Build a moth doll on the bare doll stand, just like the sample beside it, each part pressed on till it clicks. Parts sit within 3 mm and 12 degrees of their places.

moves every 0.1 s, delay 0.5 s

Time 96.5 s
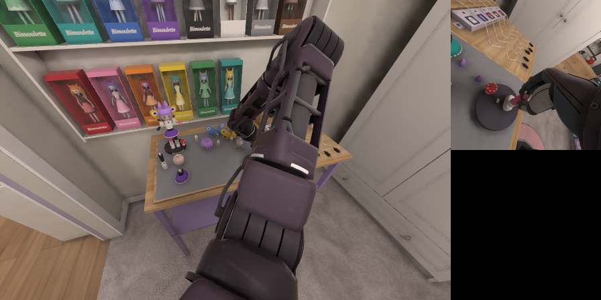C544 R534611364502600499599498513011t513527604i520552605m505551605r491536547l482535543e536516329 E432543

R500508499
R500508500
Rt501514496i498494498
R499505499t501516495i498493498m500492497
R499505499499500500500t502518493i498492497m500491496
hold
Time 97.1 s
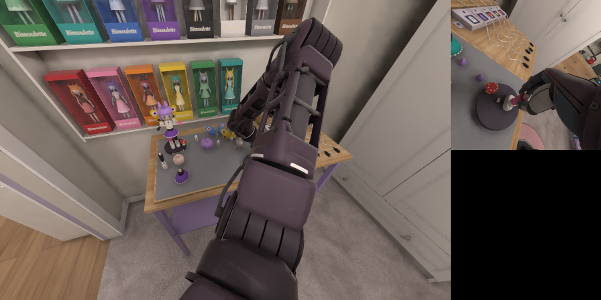C544 R534612364502600499599498513011t513528604i520551605m505551605r491536547l482535543e535517330 E432543

Rm499491496
R499504499
R499503499
R499502499
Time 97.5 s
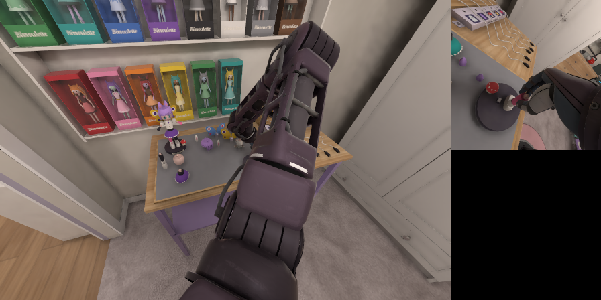C543 R534613364502600499599498513010t513528604i519551605m506551605r491536547l482535543e536518330 E432543

R499501498
Rt501509497i500496498m500495498
R499500499t500500499i500499500m500499500
Rt500498500i500502500m500502500
Rt500496500i499504500m500504500
Rt500496500i500504500m500504500
Rt500497500i500503500m500503500
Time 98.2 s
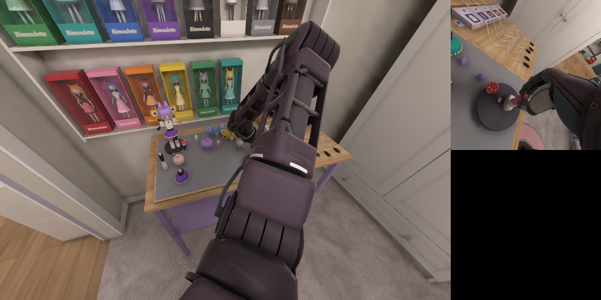C544 R534613364502600499599498513010t513528604i519551605m505550605r491536547l482535543e535517330 E432543

Rt500498500m500503500r500499503l500499501
R500498499t500495500i500505500m500506500l500498504
R499487499r501498504l500499503
R496474498500499500500t500496500i500504500m500504500r500499504l500500504
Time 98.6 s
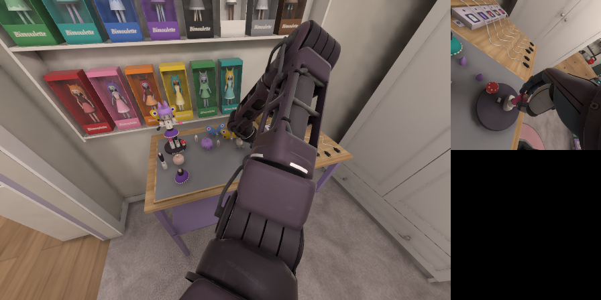C544 R534613364502600498599498513017t513524604i519554605m505554605r491536547l482535543e535517330 E432543

R485466495500494500500r500499504l501500503
R472467492500488500500r500500504l501499503
R458479490500484500500r500500502l501499502e481479490
R450493488500483500500r500500501e473487499
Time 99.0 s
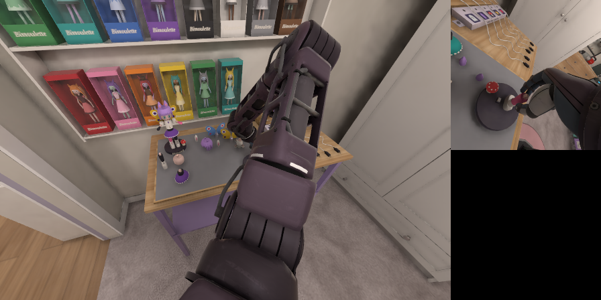C544 R534612364502600498599498513026t513520604i520559605m505559605r491535550l481533545e536516329 E432543

R446506487500482500500l500500501
R446511488500483500500e471502510
R447514488500483500500e464503511
R449516487500484500500e464506511
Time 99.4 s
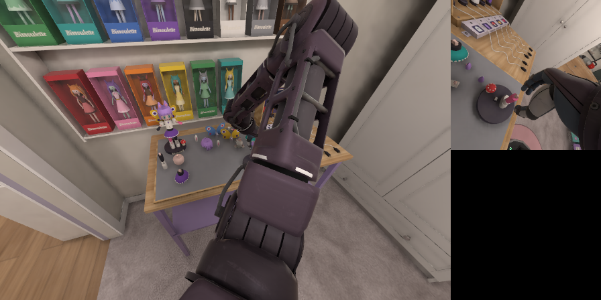C544 R527599362502600499597498523031t513518604i520561605m505562605r492534555l482533549e533507323 E432543

R457515489499487501500e473508510
R469512492499492501500e482508507
R483507496500496501500
R493504497
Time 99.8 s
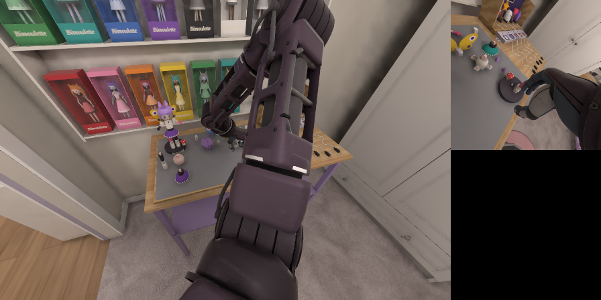C544 R506601358503600500589497546032t513517604i520562605m505562605r492534555l482533550e520507328 E432543

hold
hold
hold
R500501500
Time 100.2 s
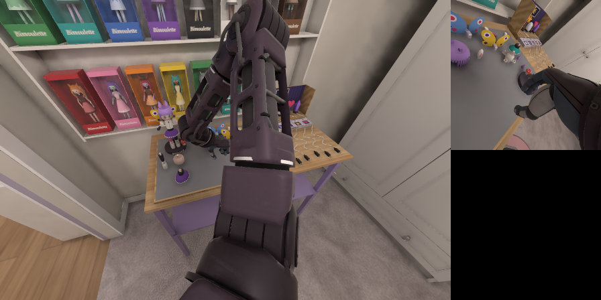C544 R491606354503600499581498559032t513517604i520562605m505562605r492534555l482533550e511511331 E432543

Re501497500
Re499495502
Re497494505
R500502499e496494506
Re496493507
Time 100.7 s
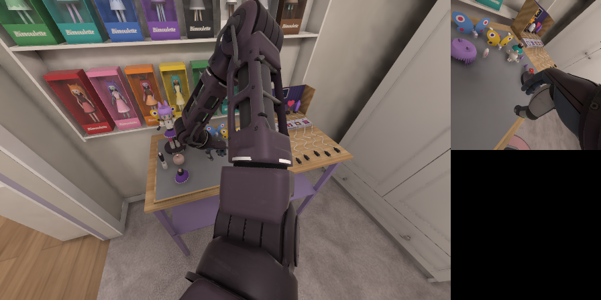C544 R490606354503600500580498560032t513517604i520562605m505562605r492534555l482533550e510511331 E432543

Re495493508
R499501499e495492508
Re495493507
Re496493506
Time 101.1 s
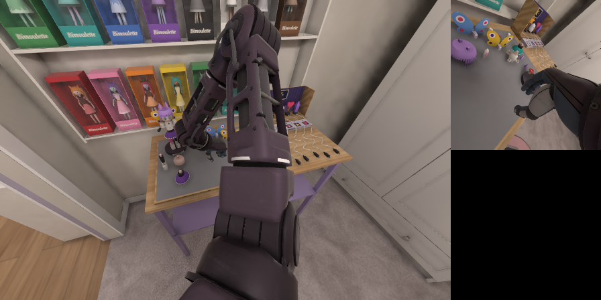C544 R490609354503600500580498560032t513517604i520562605m505562605r492534555l482533550e509514334 E432543

Re497493505
R500500499e498493503
Re499494502
hold
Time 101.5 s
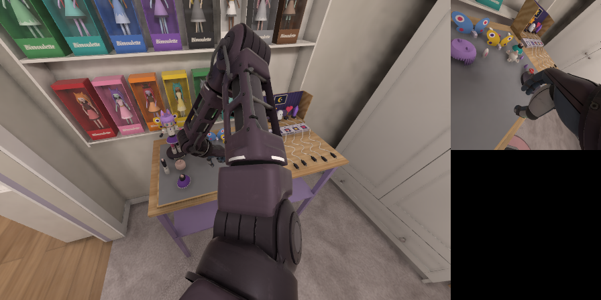C544 R490618354503600500580498560032t513517604i520562605m505562605r492534555l482533550e506520337 E432543

hold
hold
hold
hold
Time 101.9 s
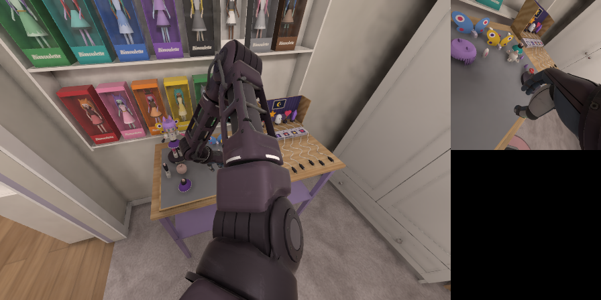C544 R490624354503600500580498560032t513517604i520562605m505562605r492534555l482533550e504526339 E432543

B497495500
B492486499
B485474499
B479463498
B475454498
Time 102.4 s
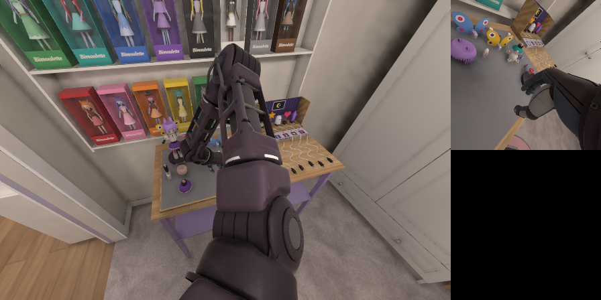C544 R490625354503600500580498560032t513517604i520562605m505562605r492534555l482533550e504527339 E432543

B472449497
B470446497
B471448497
B473452498
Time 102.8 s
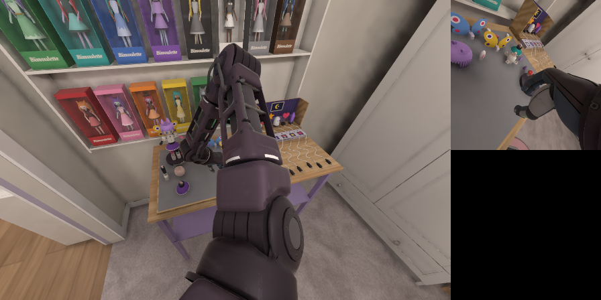C543 R491625354503600500580497560032t513517604i520562605m505562605r492534555l482533550e508527342 E432543

B477459498
B482468498
B488479499
B494492500
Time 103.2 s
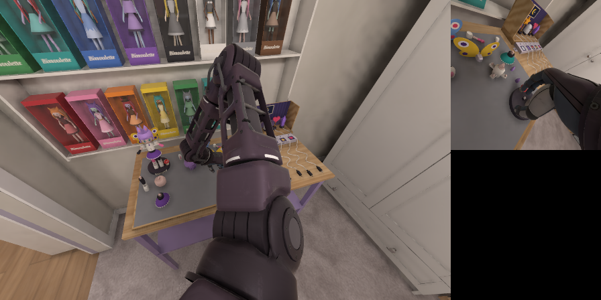C544 R490625354503600500580498560032t513517604i520562605m505562605r492534555l482533550e507526341 E432543

hold
hold
hold
hold
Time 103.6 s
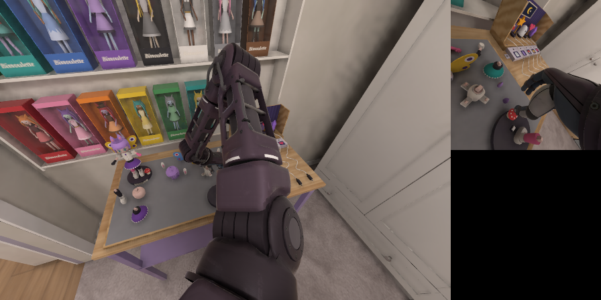C544 R489626351502600499580499559032t513517604i520562605m505562605r492534555l482533550e502525334 E432543

hold
hold
hold
R499492497
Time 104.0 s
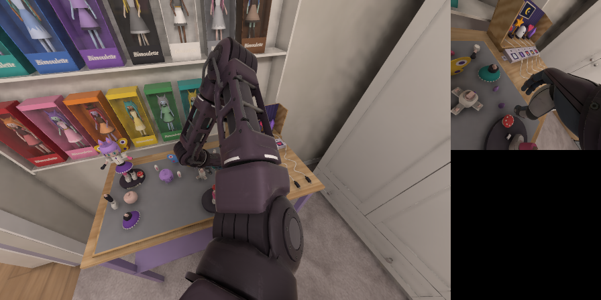C544 R488623347503600501580497560032t513517604i520562605m505562605r492534555l482533550e500523333 E432543

R499483498
R499473498
R497469498
R497473497
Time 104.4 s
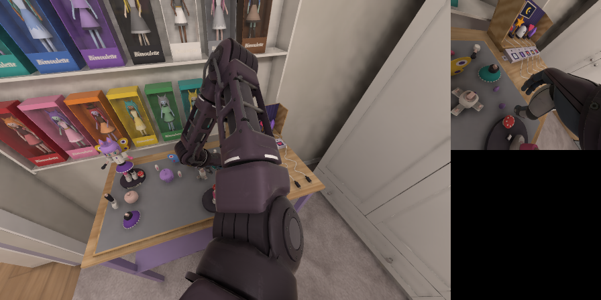C545 R487624347503600500580498560032t513517604i520562605m505562605r492534555l482533550e499523331 E432543

R497480498
R498490498
hold
hold
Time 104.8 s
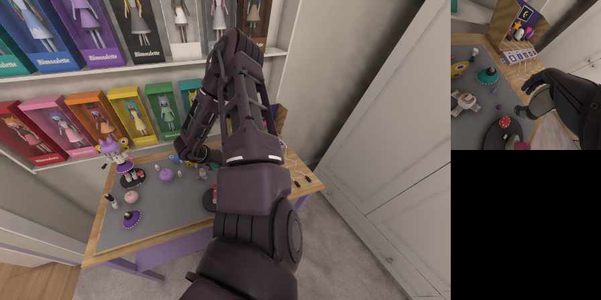C545 R488616347503600500580498560032t513517604i520562605m505562605r492534555l482533550e503515328 E432543

hold
B501500501
B507503508
B517509523
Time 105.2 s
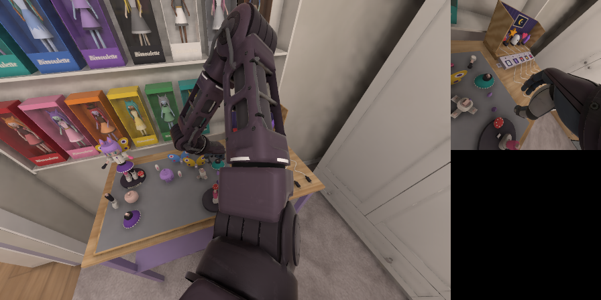C545 R488609347503600500580498560032t513517604i520562605m505562605r492534555l482533550e505511325 E432543

R494502498 B529517539
B540525553
B548533564
B553538573
B553535573
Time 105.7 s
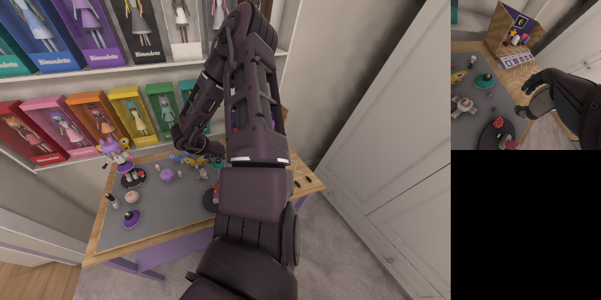C545 R488609347502600500580498560032t513517604i520562605m505562605r492534555l482533550e501511325 E432543

B550528569
B544523562
B536518551
R502499497 B526513537
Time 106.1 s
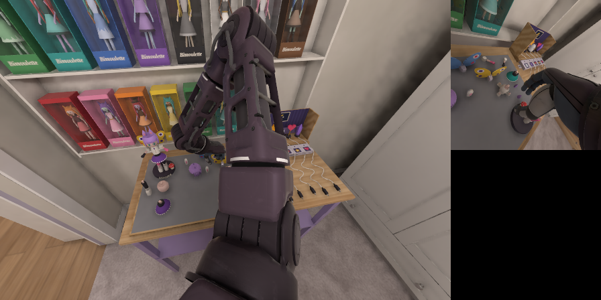C544 R489609352503600500580497560032t513517604i520562605m505562605r492534555l482533550e500514332 E432543

B515507522
hold
hold
hold
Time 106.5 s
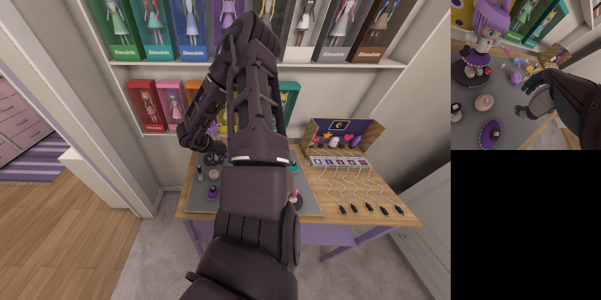C544 R491610354503600499580498559032t513517604i520562605m505562605r492534555l482533550e507515333 E432543

hold
hold
hold
hold
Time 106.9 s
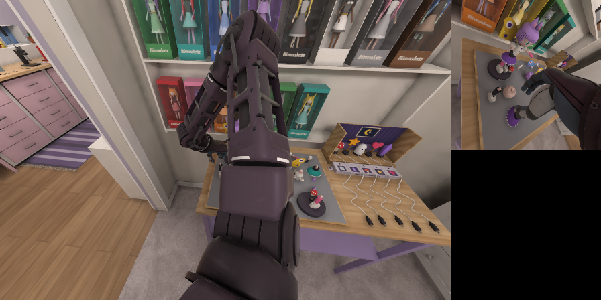C544 R492610354503600500580498560032t513517604i520562605m505562605r492534555l482533550e512514334 E432543

hold
R502506507500497500500
R504513515500493501500
R506526521500488502500
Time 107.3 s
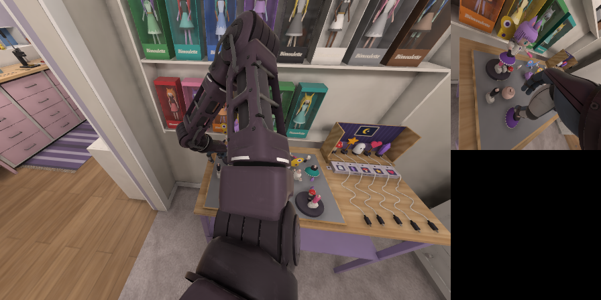C544 R491610354503600500580498560032t513517604i520562605m505562605r492534555l482533550e510514333 E432543

R506536522500486502500
R505537517500487501500
R503530510500491501500
R500517503501495501500
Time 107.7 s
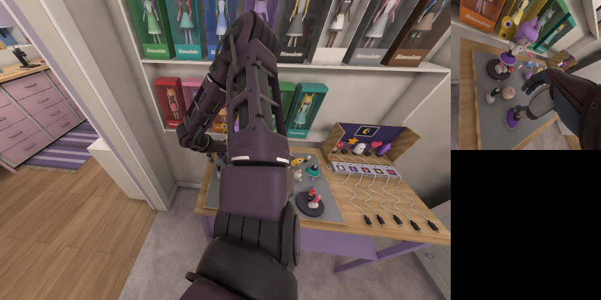C544 R491611356503600500579498562032t513517604i520562605m505562605r492534555l482533550e511516335 E432543

R499507500
hold
hold
R500501499
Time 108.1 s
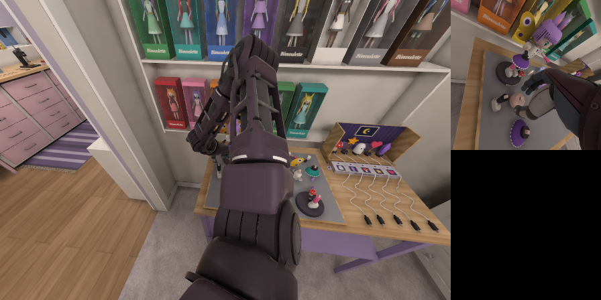C544 R493624363501600499567500574032t513517604i520562605m505562605r492534555l482533550e513526339 E432543

hold
hold
hold
hold
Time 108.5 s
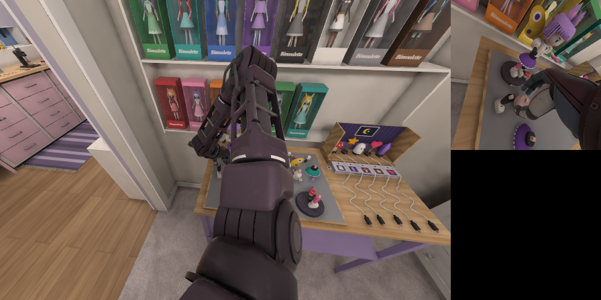C544 R493626364500600500565500576032t513517604i520562605m505562605r492534555l482533550e513528340 E432543

R496503502
R493506505
R492509506
R493510505t500503500i500496500m500496500
R496513502i500499500m500498499
R498516500i500497500m500497500
R499516499t500502500i500499500
R499513499t499501501
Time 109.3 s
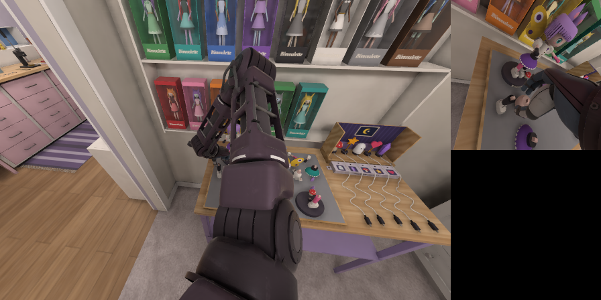C544 R492628366500600500565500576032t513517604i520562605m505562605r492534555l482533550e513530341 E432543

R499508499t500503500i500499500m500499500
Rt500499500i500501500
R500501499t500499500i500499500
Rt500505500i500495500m500494500
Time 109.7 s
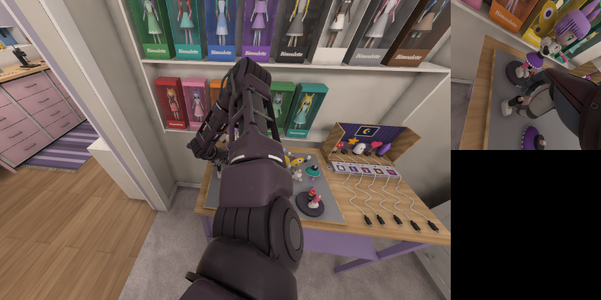C544 R491633367500600500565500576026t513520604i520559605m505559605r492534555l482533550e512535342 E432543

Rt500503500i500497500m500499500
Rt500506499m500497499r500500499l500500499
Rt500503500i500496500m500495500r500500501l501500500
Ri500496500m500496500
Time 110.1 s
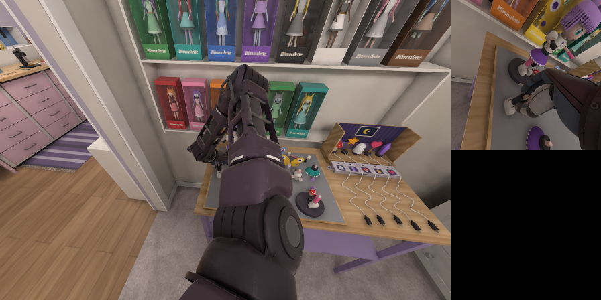C544 R491635367500600500565500576024t513521604i520558605m505558605r492534555l482533550e511537343 E432543

Rt500500501i500496500m500501500
Rt500498500i500496500
Rt500502500i500499500m500498500r500500499
Rt501508498i500498499m500495499r500500498l500500499
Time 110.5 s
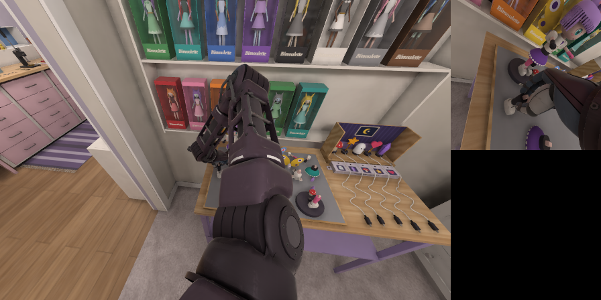C544 R491635367500600500565500576016t513526604i520555605m505554605r492534555l482533550e512537343 E432543

Rt501509498r500500497l500500498
Rt500507498l500500498
Rt500507498i499497499r500500497l500500498
Rt500508498i499496499m500496499l501500498
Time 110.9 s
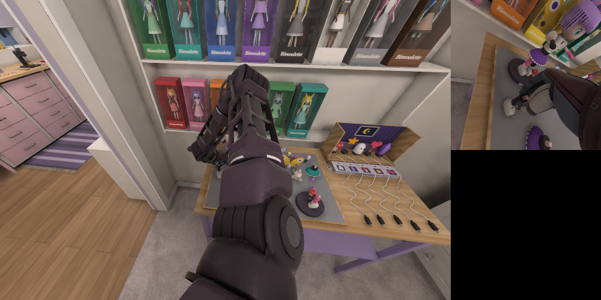C544 R491635367500600500565500576015t513524605i520551605m505554605r492533556l483533550e512537343 E432543

Rr500500498
Rt501509497i499495499m500495498r500500498l500500498
Rt501510497m500494498r500500498
R499495499500498500500r500500498l500500498
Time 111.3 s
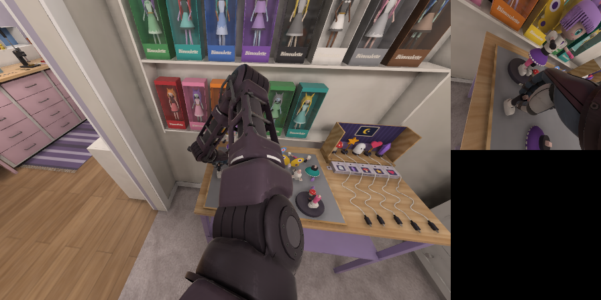C544 R491635367500600500565500576012t513527604i520552605m505552605r492533552l482533547e512537343 E432543

R499484498499495500500r500501498l500501498e502479494
R499476496500490500500e504470491
R499473493500485500500t500511497i499495498r500501499e505465488
R499474492500481500500r500501499l500501499e506465486
R500475491500480500500t501512496i499494498m500494497
R500475491500479500500t501513496m500493497
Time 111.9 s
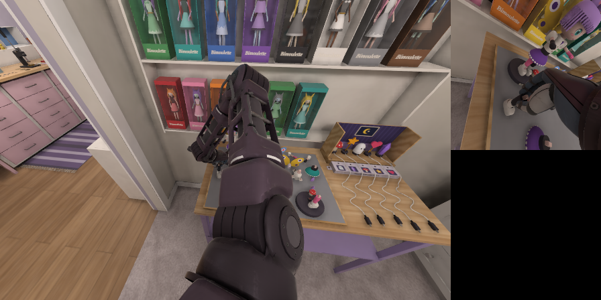C544 R491634366500600500564500577011t513527604i520551605m505551605r492533549l482533545e512534342 E432543

R499475490500479500500r499501499l500501500
R499477490500481500500
R499479491500485499500
R500485493500490499500
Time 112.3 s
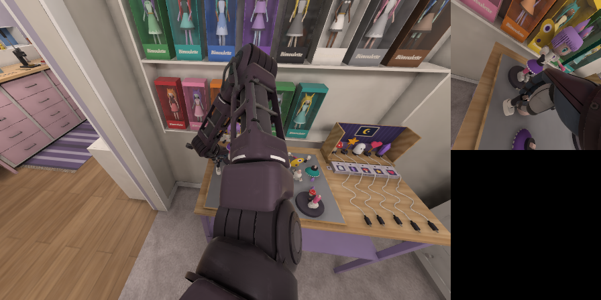C544 R490623364500600500546500589011t513527604i519551605m505551605r492535548l482534543e514522337 E432543

hold
R499499498
hold
hold
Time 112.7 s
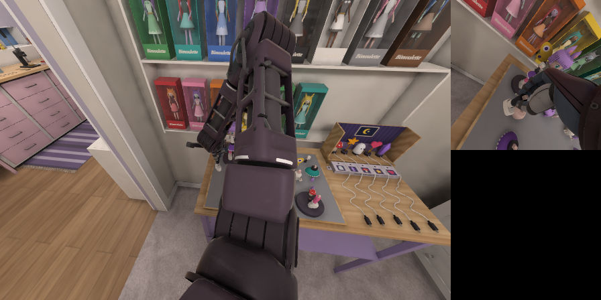C544 R490614361500600500520500598011t513527604i519551605m506551605r491536547l482535543e518511331 E432543

hold
hold
R500501499 B497498496
B488494485
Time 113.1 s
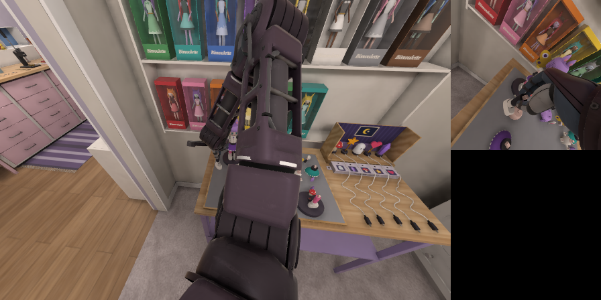C544 R490610360500600500514500599011t513527604i519551605m506551605r491536547l481535543e518509329 E432543

B476488470
R505501499500500501500 B463483454
B453479442
R503500498 B445476433
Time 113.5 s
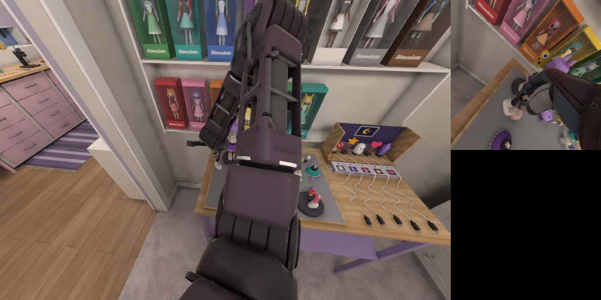C544 R490610360501600500514500599011t513527604i519551605m506551605r491536547l481535543e519509329 E432543

B443474429
B443475429
B447477434
B454479442
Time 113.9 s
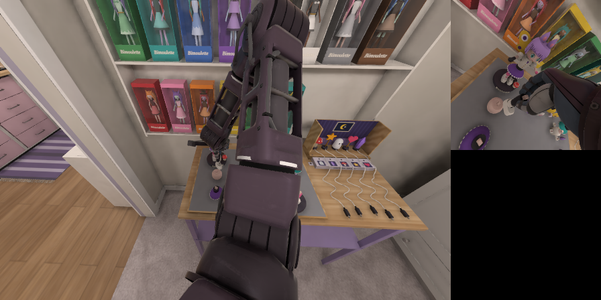C544 R491611360500600500515500599011t513527604i519551605m506551605r491536547l481535543e521509329 E432543

B464483454
B476490469
B488496485
hold
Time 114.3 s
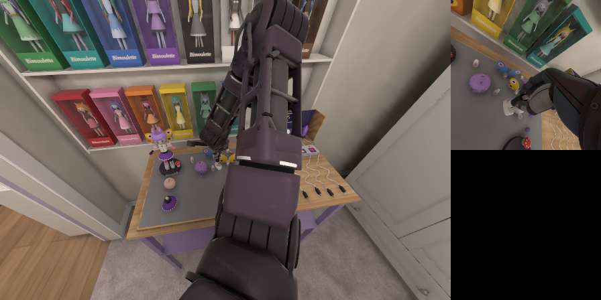C544 R490610359500600499514501599011t513527604i519551605m506551605r491536547l481535543e518509328 E432543

hold
hold
hold
hold
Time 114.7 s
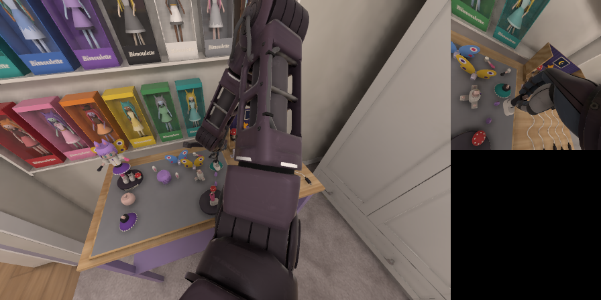C545 R486609352499600499514501599011t513527604i519551605m506551605r491536547l481535543e512505319 E432543

R497501496
hold
hold
hold
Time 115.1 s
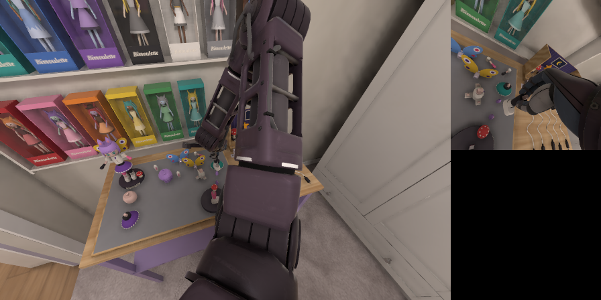C545 R488609353500600500514500599011t513527604i519551605m506551605r491536547l481535543e515505320 E432543

hold
R499497493500491500500
R498494488500482500500e529504498
R498497483500473500500e542510498
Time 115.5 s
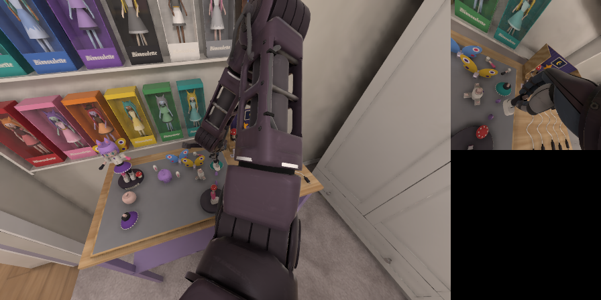C545 R488609353500600500514500599011t513527604i519551605m506551605r491536547l481535543e515505320 E432543

R497504481500467500500e549520501
R497510481500464500500e550525500
R495512481499463500500e546527498
R495512481499463500500e542527496
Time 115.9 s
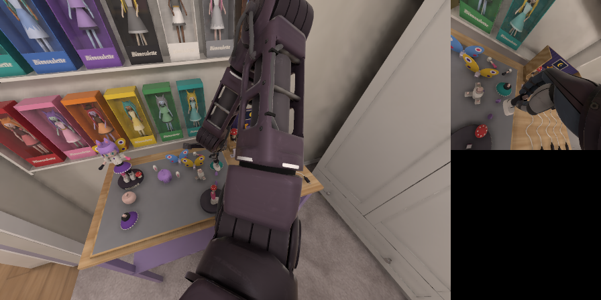C545 R488608351500600500503500600011t513527604i519551605m506551605r491536547l481535543e519504318 E432543

R495512482500463500500e537526496
R496512482500463500500e530525497
R496513483500464500500e520521499
R496512484500470500500e509516502
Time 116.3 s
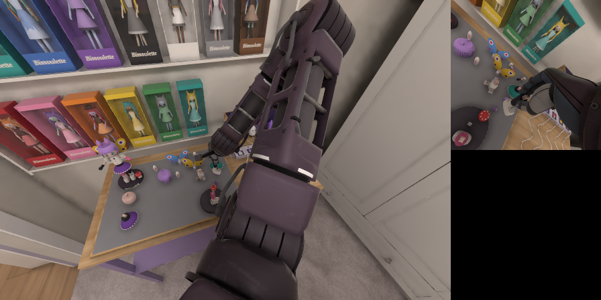C545 R487610345500600500457500590011t513527604i519551605m506551605r491536547l481535543e536511317 E432543

R496511486500477499500e502511505
R497507491500487499500
hold
hold
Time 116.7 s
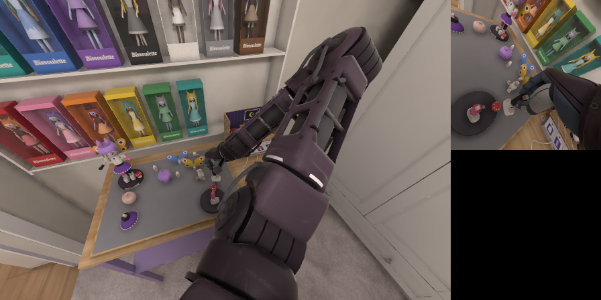C545 R486614338500600500418500558011t513527604i519551605m506551605r491536547l481535543e548519315 E432543

R497501498
hold
hold
hold
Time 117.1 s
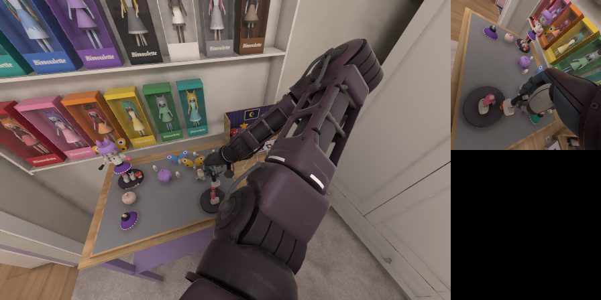C545 R486617335500600500408500538011t513527604i519551605m506551605r491536547l481535543e550522315 E432543

hold
hold
Ri500495498m499492496r500501500
hold
R496502497
hold
R496502497
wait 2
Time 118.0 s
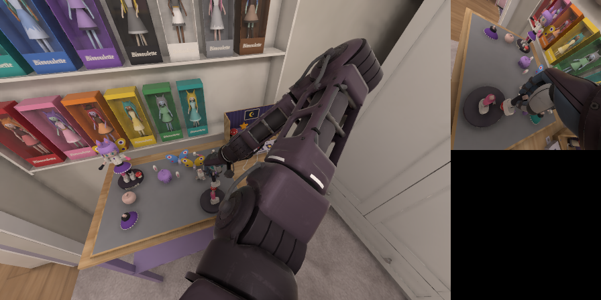C545 R486617335500600500408500539011t513527604i520551605m505551605r491536547l481535543e549521315 E432543

hold
hold
hold
hold
